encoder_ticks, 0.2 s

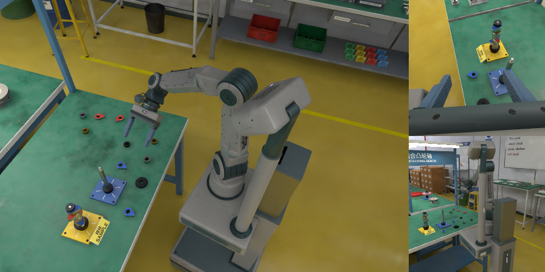R joints 43 -1 34 125 54 75 59, 401 130 321, 1 78 -62, 100 -2 0, 82. Torso joints 542. Base. Camera -97 639 1221, 25 -57 -79, -88 -46 6
2532,2031,2440,3471,2667,2904,2715,82,542,0,0,2048

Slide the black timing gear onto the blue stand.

2518,2084,2443,3517,2672,2826,2658,82,542,0,0,2048
